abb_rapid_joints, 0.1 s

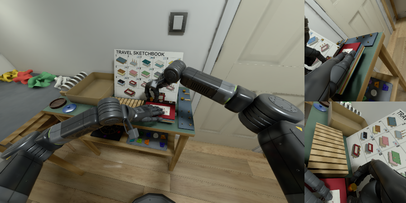R joints 97 18 -79 78 79 -60 12, 603 42 878, -1 4 -100, 65 76 3, 29, tips 13 22 124, 23 67 126, 7 66 125, -10 40 66, -22 39 58. L joints 67 41 -57 126 55 -72 26, 454 55 832, 9 -8 -99, -67 73 -12, 30, tips 56 -104 75, 27 -143 97, 3 -153 102, -18 -145 98, -40 -123 85. Torso joints 171. Base. Head 4 33. Camera 172 6 1256, 73 6 -68, 7 -100 -1
T_ROB_R: MoveAbsJ [97.0,17.8,-79.4,78.2,79.4,-60.4,11.8], vmax, fine, tool0;
T_ROB_R: g_MoveTo 29.1;
T_ROB_R: Set_thumb [12.6,22.3,124.2];
T_ROB_R: Set_index [23.4,67.0,126.3];
T_ROB_R: Set_middle [6.5,65.9,125.5];
T_ROB_R: Set_ring [-9.9,40.5,65.5];
T_ROB_R: Set_little [-21.8,39.0,58.0];
T_ROB_L: MoveAbsJ [66.7,40.8,-56.7,125.9,54.5,-72.4,26.1], vmax, fine, tool0;
T_ROB_L: g_MoveTo 29.5;
T_ROB_L: Set_thumb [55.9,-103.5,74.9];
T_ROB_L: Set_index [27.1,-143.2,96.6];
T_ROB_L: Set_middle [3.4,-152.8,102.4];
T_ROB_L: Set_ring [-18.0,-145.0,97.6];
T_ROB_L: Set_little [-39.7,-122.7,85.0];
Set_torso [171.2];
Set_base [0.0,0.0,0.0];
Set_head [3.9,32.7];

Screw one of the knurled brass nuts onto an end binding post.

T_ROB_R: MoveAbsJ [94.1,14.4,-72.8,65.7,96.4,-66.2,-27.7], vmax, fine, tool0;
T_ROB_R: g_MoveTo 24.0;
T_ROB_R: Set_thumb [14.6,27.3,124.3];
T_ROB_R: Set_index [23.5,66.6,125.9];
T_ROB_R: Set_middle [6.6,65.8,124.7];
T_ROB_R: Set_ring [-9.8,40.0,65.9];
T_ROB_R: Set_little [-20.7,39.0,59.4];
T_ROB_L: MoveAbsJ [67.7,39.8,-57.8,124.1,56.4,-75.1,25.9], vmax, fine, tool0;
T_ROB_L: g_MoveTo 14.7;
T_ROB_L: Set_thumb [56.0,-103.9,75.2];
T_ROB_L: Set_index [27.2,-143.2,96.5];
T_ROB_L: Set_middle [3.2,-130.6,120.7];
T_ROB_L: Set_ring [-17.9,-144.4,98.2];
T_ROB_L: Set_little [-40.0,-122.0,85.6];
Set_base [0.1,0.1,0.0];
